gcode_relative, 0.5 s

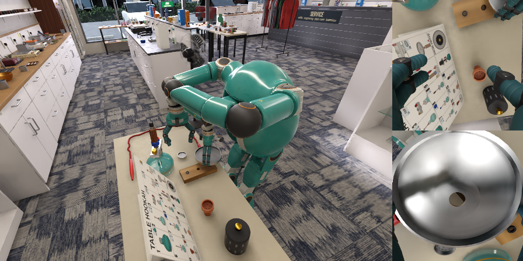R 261 -15 84, 1 1 -100, 57 82 1, 126, tips 0 -84 140, 12 83 141, -12 82 141. L 443 76 314, 1 1 -100, -95 32 -1, 74, tips 0 46 146, 12 -45 146, -12 -45 147. Base. Camera 614 698 818, -30 -76 -58, -92 40 -4

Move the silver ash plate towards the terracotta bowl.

T1 G91 G1 X-13.3 Y114.1 Z-8.1 A-0.2 B0.0 C1.1 S126.1
T2 G91 G1 X0.0 Y0.0 Z0.0 A0.0 B0.0 C0.0 S74.6
